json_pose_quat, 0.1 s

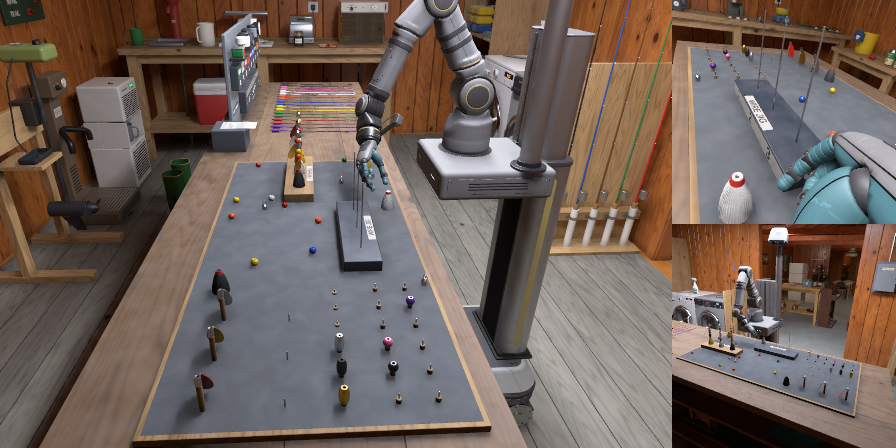R 338 197 62, -40 40 -83, 71 70 0, 26, tips 12 13 104, 13 66 105, 5 37 63. Base. Camera 519 1308 535, -6 -88 -46, -100 7 0
{"arm": {"position": [0.338, 0.197, 0.062], "rotation": [0.272, -0.368, -0.882, -0.111], "gripper": 0.026, "thumb": [0.012, 0.013, 0.104], "index": [0.013, 0.066, 0.105], "middle": [0.005, 0.037, 0.063]}, "base": [0.000, 0.000, 0.000]}

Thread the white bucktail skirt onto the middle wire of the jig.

{"arm": {"position": [0.335, 0.217, 0.059], "rotation": [0.272, -0.369, -0.882, -0.112], "index": [0.013, 0.065, 0.105], "middle": [0.005, 0.037, 0.062]}}
